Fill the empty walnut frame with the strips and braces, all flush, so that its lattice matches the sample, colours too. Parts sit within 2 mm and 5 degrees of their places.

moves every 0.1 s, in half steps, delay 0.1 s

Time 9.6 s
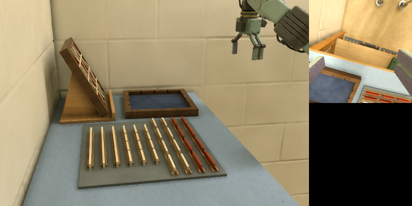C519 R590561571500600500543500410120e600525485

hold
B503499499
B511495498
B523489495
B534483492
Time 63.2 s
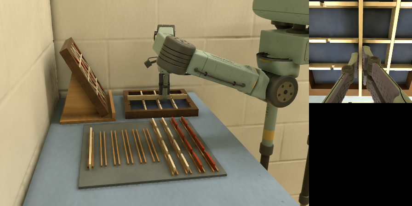C519 R511601579499600499489501599006e516545489

R500510497
R499512499
R500510500
R500508500
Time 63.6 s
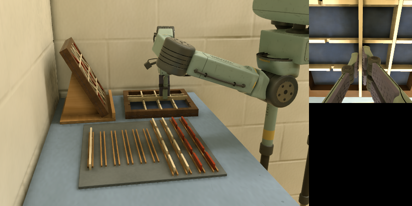C519 R511603579500600500489500599006e516546489

R500508500500500500500
R500510500
R500508500
R500506500
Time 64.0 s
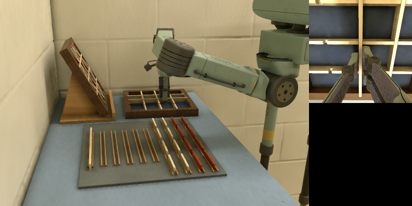C519 R511605579500600500489500599006e515547489

R500504500
hold
hold
R500504500500500500512
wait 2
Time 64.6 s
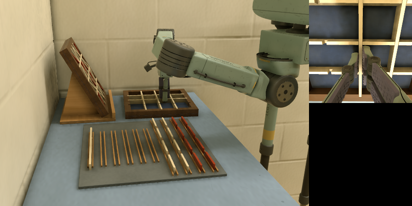C519 R511606579500600500489500599008e515547489

hold
hold
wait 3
R500490500
R499480496
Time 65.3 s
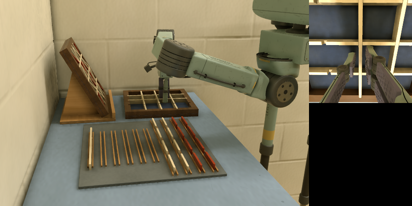C519 R511606579500600500489500599018e515547489

R492468483500506500500
R483460466500514500500
R470460440499524499500
R458464420500532497500
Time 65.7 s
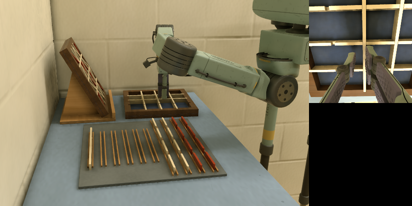C519 R509599574500600500495500600018e518545483

R451472408500536500500
R450480403500536500500
R452486402500538500500e526528432
R452488402500538500500e529526435
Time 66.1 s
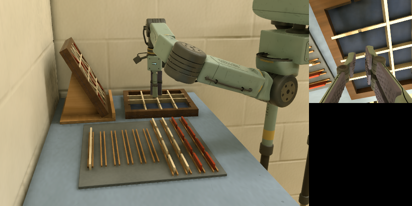C519 R499593555501600500521500598018e523549468

R453492403499538501500e539498442
R449494402499538501500e542492445
R450496403497538500500e537498452
R452498405499538499500e537494458
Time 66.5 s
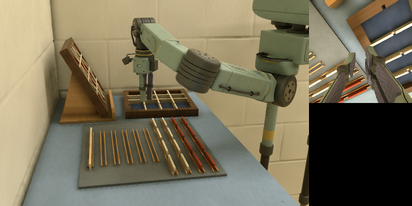C519 R489591535500600500546500589018e531550456

R452498405500538500500e536494462
R452498405499538501500
R453502403499538501500e530500471
R452504405499538501500e530490476
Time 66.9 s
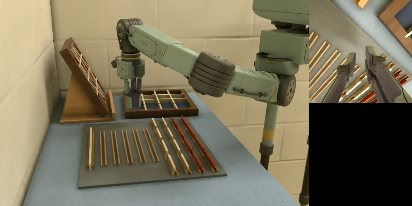C519 R479591515501600500568500573018e538550449

R450504403499538501500e523498480
R452506405500538500500
R452510405500538500500
R452512405499538501500
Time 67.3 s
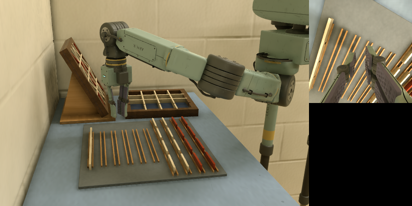C519 R469592495501600500586499552018e541551445

R453516406499538501500
R453520406499536501500
R457522419499532501500
R465522436499526501500
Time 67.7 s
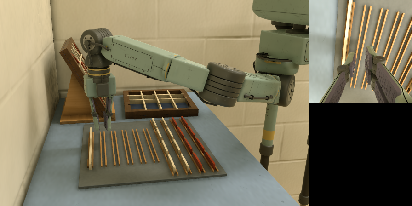C519 R459596475501600500596499528018e541555444

R478522457499518501500
R485522473499512501500
R493516487
R496510496
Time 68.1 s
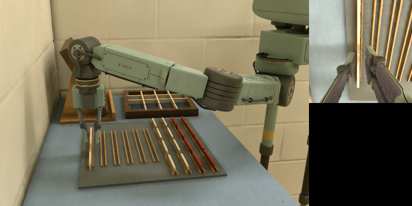C519 R454600467500600500599500516018e540558444

hold
R500502500500502500500
hold
R500500500500500500500
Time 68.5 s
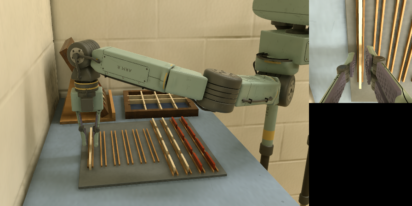C519 R454601467500600500599500516018e540558444

hold
hold
R500514500
R500528500
R500530500
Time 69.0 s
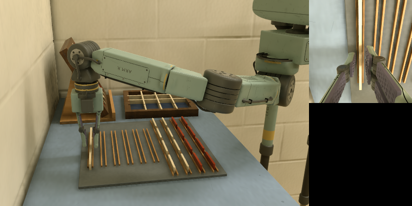C519 R454604467500600500599500516018e540559444

R499518501
R500508503
hold
hold
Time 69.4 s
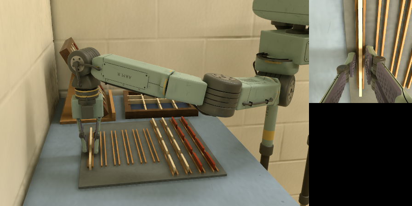C519 R454606467500600500599500516018e540560443

R500500500500500500482
hold
hold
hold
hold
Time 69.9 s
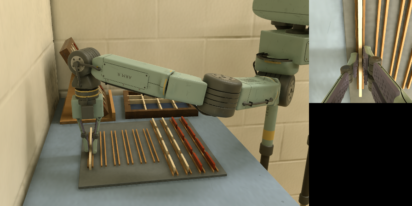C519 R454606467500600499599500516006e540560443

hold
hold
hold
R500490500
R501478501500498500500
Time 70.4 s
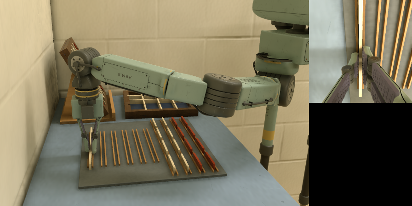C519 R454606467500600499599500516006e540560444

R507462510500494500500
R515454524500488500500
R532446547500478500500e521448499
R549448567500470500500e525442497
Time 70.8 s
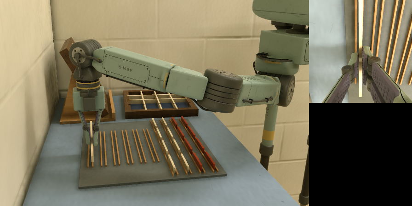C519 R456598470500600500598500522006e541554444

R560452576500464500500e527450496
R564460574501462499500
R566466573503462497500
R567466574501462499500
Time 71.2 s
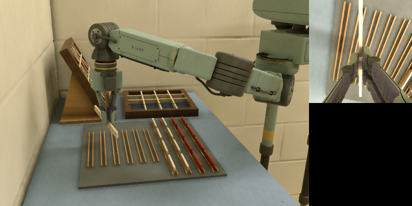C519 R469589485499600499589501546006e547545443

R564470574501462499500e511480500
R564474574501462499500e508482503
R560482576501462499500
R559486580501462499500
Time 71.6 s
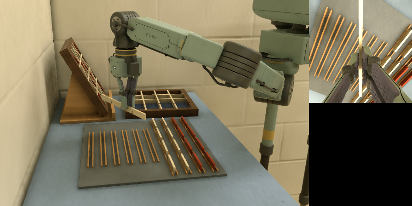C519 R482583501500600499573501568006e550539444

R554492581501462499500
R551500584501462499500e481488521
R544508588501462499500e460516522
R540514590501464499500e456512529
